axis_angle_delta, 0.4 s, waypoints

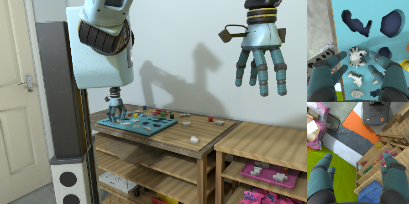R 412 -292 361, 0 0 -100, 0 100 0, 112, tips 19 -66 131, 19 66 131, -19 66 131, -19 -66 131. L -23 551 52, 0 -1 -100, 65 76 0, 49, tips 19 32 130, 19 -33 131, -19 -33 131, -19 33 131. Base. Camera 153 -816 452, 3 97 -22, 100 -4 -4

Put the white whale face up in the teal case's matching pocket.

right position: 0.0 0.0 0.1; rotation: 0.90 0.42 0.09 0.2; index: 0.0 0.0 0.0; middle: 0.0 0.0 0.0; ring: 0.0 0.0 0.0
left position: 3.9 -3.2 2.0; rotation: -0.01 -0.01 -1.00 21.1; gripper: 3.3; thumb: 0.0 -0.9 -0.1; index: 0.0 1.2 -0.2; middle: 0.0 1.2 -0.2; ring: 0.0 -1.2 -0.2
base: 0.0 0.0 0.0
